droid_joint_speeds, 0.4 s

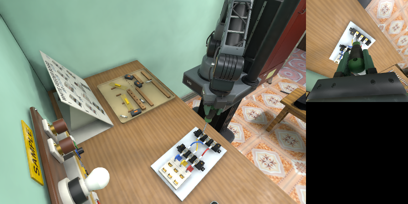R joints -37 12 113 1 57 164, 371 235 1011, -3 -1 -100, -79 61 2, 31. Torso joints 498. Base. Camera 796 447 1484, -41 -56 -72, -81 58 0

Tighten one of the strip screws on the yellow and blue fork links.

[-0.01, -0.04, -0.01, -0.01, 0.04, -0.41, 0.77, 0.000, 0.000, 0.000, 0.000]
